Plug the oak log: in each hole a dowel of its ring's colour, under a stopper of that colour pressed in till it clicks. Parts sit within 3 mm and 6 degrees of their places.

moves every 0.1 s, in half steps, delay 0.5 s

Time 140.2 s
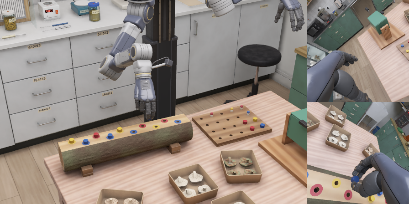C530 R489718601500600500511500401012t514532624i523558625m506560626r490541559l478541553e450707683 L644669710500600500453500588096t515512623i521394624m504394625r487393622l472396602e571644707

hold
R503500503
hold
R500500503
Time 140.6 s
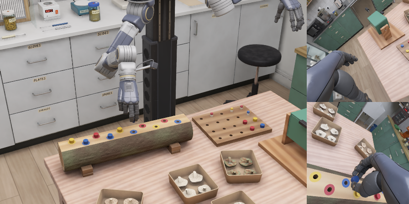C530 R479718598500600500510500401012t514532624i523558625m506560626r490541559l478541553e447706685 L644669710500600500453500588096t515512623i521394624m504394625r487393622l472396602e571644707

hold
hold
hold
hold
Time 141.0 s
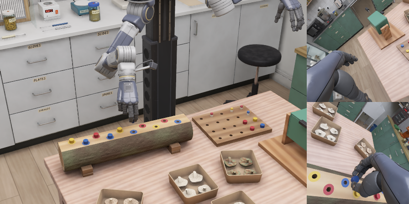C530 R479719598500600500510500401012t514532624i523558625m506560626r490541559l478541553e447706685 L644669710500600500453500588096t515512623i521394624m504394625r487393622l472396602e571644707

hold
R503496505
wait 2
R503498503
hold
R500502503
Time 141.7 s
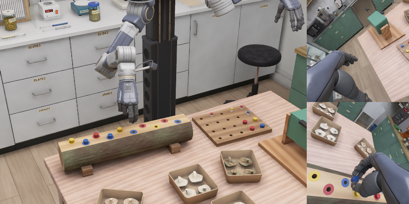C530 R479719598500600500510500401012t514532624i523558625m506560626r490541559l478541553e447707685 L644669710500600500453500588096t515512623i521394624m504394625r487393622l472396602e571644707

R500516503
R502532501
R500536500
R499534502
R500528503
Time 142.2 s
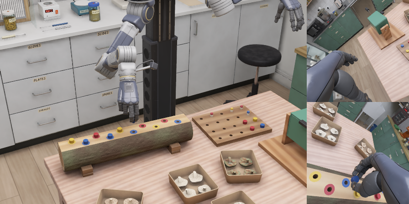C530 R479719598500600500510500401012t514532624i523558625m506560626r490541559l478541553e447707685 L644669710500600500453500588096t515512623i521394624m504394625r487393622l472396602e571644707

R502522504
R502518504
R500514503
R500508503
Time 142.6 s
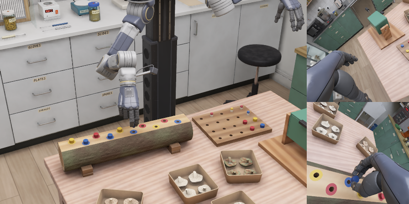C530 R479726597500600500510500401012t514532624i523558625m506560626r490541559l478541553e449710688 L644669710500600500453500588096t515512623i521394624m504394625r488393622l472396602e571644707

hold
Rt500505499m500497499
Rt500506498r500500499
Rt500505499m500498499
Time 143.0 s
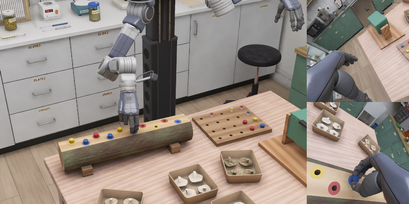C530 R479731598500600500510500401012t514532624i523558625m506560626r490541559l478541553e450712690 L644669710500600500453500588096t515512623i521394624m504394625r487393622l472396602e571644707

R500498503t500501500i500499500m500499500r500501500
R500496503t500499500i500501500m500501500r500500501
R500494503t500498500i500502500m500502500
R500492503t500497500i500504500m500504500
R502486501t500496500i500504500m500504500
R503482500t500498500i500505500m500504500r500500502l500500502
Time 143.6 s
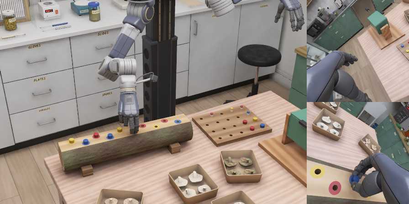C530 R479731598500600500510500401012t514532624i523558625m506559625r490541559l478541553e450712690 L644669710500600500453500588096t515512623i521394624m504394625r487393622l472396602e571644707

R504482493t501500500
R502486486r500500503
R502492483l500500502
R503500484r500500502
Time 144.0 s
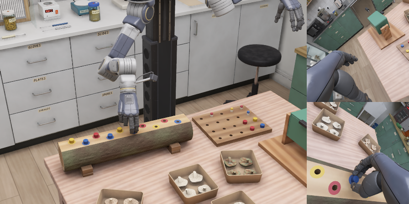C530 R479731598500600500510500401018t514529624i523562625m506563626r490541560l478541553e450712689 L644669710500600500453500588096t515512623i521394624m504394625r487393622l472396602e571644707

R502508489r500500502e498492493
R500514497l500500501
R500518503r500499502l501498503
R500526506
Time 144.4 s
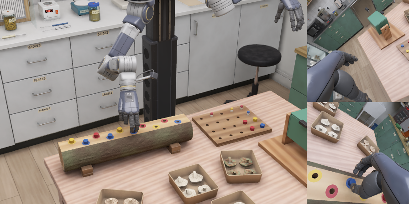C530 R479728595500600500510500401023t515528624i523566625m506566626r490541562l478541555e450709686 L644669710500600500453500588096t515512623i521394624m504394625r487393622l472396602e571644707

R500534503
R499540502t500498501
Rt500498501
hold
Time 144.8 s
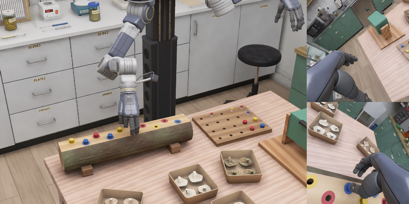C530 R480729592500600500510500401022t516529624i523566625m506566626r490541565l478541557e450708685 L644669710500600500453500588096t515512623i521394624m504394625r487393622l472396602e571644707

Rt500497502
Rt501497502
R499538502t501496502
R497520503
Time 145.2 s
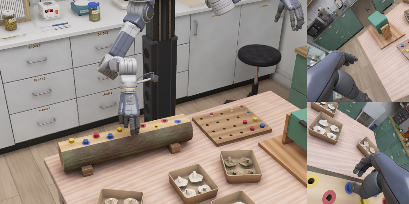C530 R480729593500600499510499401021t515530623i523566625m506566626r490540566l479539560e450709685 L645669711500600500453500588096t515512623i521394624m504394625r487393622l472396602e571644707

R500498506t501501501i500496500m500496500
R517478517t501501500i500498500m500497499
R538462535498498499500t501507498i500496499m500495498r500500497l500500498
R560466559498494499500t500508498i500496499m500496499l501500497
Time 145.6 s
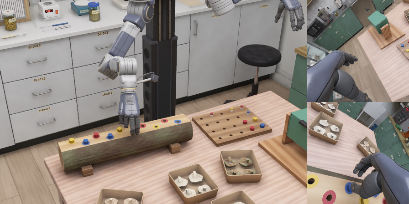C530 R480729593500600499510499401021t514529624i523566625m506566626r490540566l479539560e450708685 L645669711500600500453500588096t515512623i521394624m504394625r487393622l472396602e571644707

R578480572497488500500t500500501i500499501m500500501r500500501l500500501e511516512
R584492574499484502500t500499500i500500501m500501500r500500502l500500501e512518513
R583500572500482500500t500496501i500501500m500502500l500500502e518518510
R583502569501480498500e519518508
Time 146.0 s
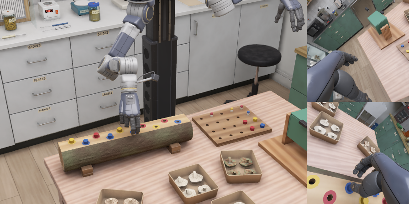C530 R483726594500600501510501401017t515531624i523563625m506563625r490540566l479539560e450709685 L644669709500600501453499588096t515512623i521394624m504394625r488393622l472396602e571644707

R582502570503478500500m500500501e520514504
R582502573500476500500e520512504
R582504573500474500500
R582506573500474500500
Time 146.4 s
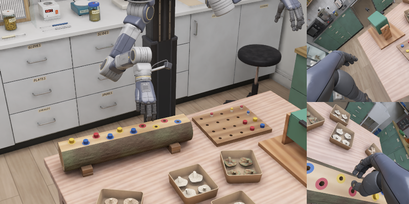C530 R499723609500600499520499402012t515534624i524561626m506561625r490540565l479539559e453713688 L644669710500600500453500588096t515512623i521394624m504394625r487393622l472396602e571644707

R582508573500474500500
R582512570501476498500
R582516570501476498500e526504494
R580518569500478500500
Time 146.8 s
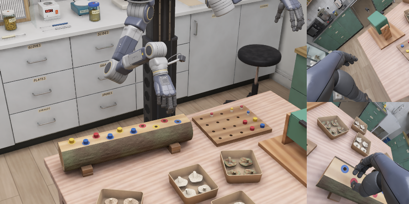C530 R518723625500600499537499407015t515532624i524562625m506562625r490540566l479539560e458716689 L644669710500600500453500588096t515512623i521394624m504394625r487393622l472396602e571644707

R578524569500480500500
R578534569500484500500
R573542565500486500500
R559556551501490498500e523514517
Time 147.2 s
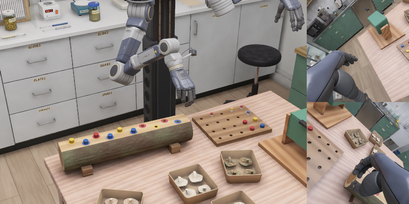C530 R536726640500600500554500416015t515532624i524562625m506562625r490540566l479539560e464719689 L644669710500600500453500588096t515512623i521394624m504394625r487393622l472396602e571644707

R544564538e512516523
R523554522500498500500
R507538511
R500520503
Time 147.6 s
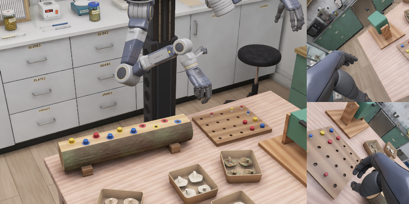C530 R554732655500600500565500424015t515532624i524562625m506562625r490540566l479539560e472722690 L644669710500600500453500588096t515512623i521394624m504394625r488393622l472396602e571644707

R499506502
hold
hold
hold
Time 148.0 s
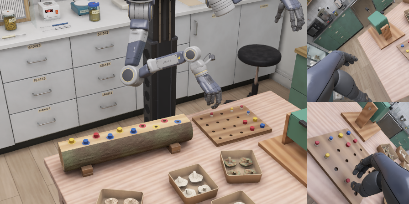C530 R562745662499600500568501427015t515532624i524562625m506561625r490540566l479539560e473725695 L645669710500600500453500588096t515512623i521394624m504394625r487393622l472396602e571644707

hold
R497500500
hold
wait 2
R499516502
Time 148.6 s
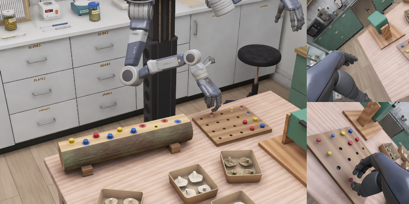C530 R562747662500600500568500427015t515532624i524562625m506561625r490540566l479539560e473725696 L645669710500600500453500588096t515512623i521394624m504394625r487393622l472396602e571644707

R500534503t500504500i500497500m500495500
R500534503t500505500i500496500
R499526504t500505500i500496500m500494500
R499514502t500505500i500496500m500494500
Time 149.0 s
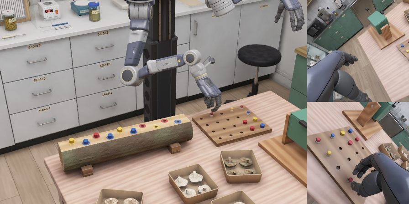C530 R562747662500600500568500427015t515532624i524562625m506561625r490540566l479539560e473725696 L645669710500600500453500588096t515512623i521394624m504394625r487393622l472396602e571644707

R499504502t500501500i500501500m500499500
Rt500505498i499498499m500499498l500500499
Rt501507497i499496498m500499498r500500497l500500497
Rl501500497
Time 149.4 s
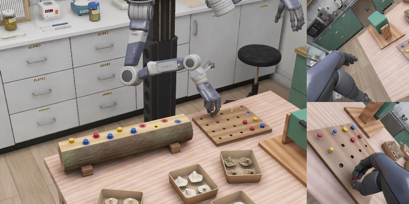C530 R562754662500600500568500427007t515536624i524558625m506557626r490540566l479539560e472727701 L645669710500600500453500588096t515512623i521394624m504394625r487393622l472396602e571644707

R499496502m500497499r500500497
R499484502i499495499r500500497l501501497
R499468502
R499444502r500500497l500500498e506482463
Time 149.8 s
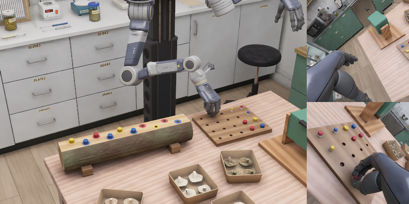C530 R562754662500600500568500427004t515537624i524559625m506555625r490540565l479539559e472727701 L645669710500600500453500588096t515512623i521394624m504394625r487393622l472396602e571644707

R494422498r499501498l500500498e507474448
R478410486500504500500e505470449
R460408473500508500500e498470453
R442420460500512500500m500499500r500501499l500501499e486474464
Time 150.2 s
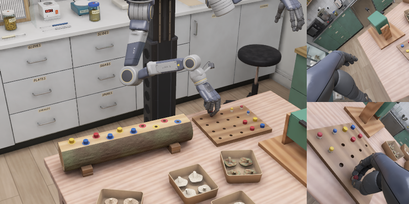C530 R562751662500600500568500427003t515537624i524558625m506554625r491540561l479540555e472727699 L645669710500600500453500588096t515512623i521394624m504394625r487393622l472396602e571644707

R428436452500516500500e474480478
R419452447500520500500e469484490
R415464443500524500500e467488495
R415472440500526500500e467490498
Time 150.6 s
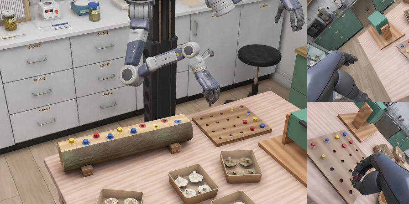C530 R557732659500600500566500425003t515537624i524558625m506554625r490541559l479540553e473721689 L645669710500600500453500588096t515512623i521394624m504394625r487393622l472396602e571644707

R415478440500528500500e469492502
R412484440499528502500e469492505
R410488439499526502500e471492506
R410492439500526500500e472492505
